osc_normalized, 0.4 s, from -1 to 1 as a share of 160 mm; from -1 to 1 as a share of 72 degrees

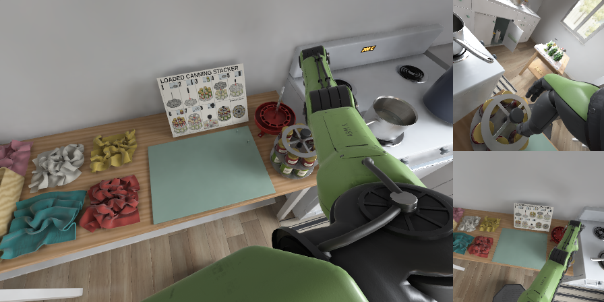R 454 -546 292, 7 4 -100, -99 -10 -8, 60, tips 15 9 125, 24 84 125, 7 84 125, -10 40 66. Base. Head -25 57. Camera 113 -30 886, 49 -23 -84, -42 -91 0

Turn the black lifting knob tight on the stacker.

[0.002, 0.004, 0.008, 0.000, 0.000, 0.000, -0.26, 0.000, 0.000, 0.000, 0.000, 0.000, 0.000, 0.000, 0.000, 0.000, 0.000, 0.000, 0.000, 0.000, 0.000, 0.000, 0.000, 0.000]
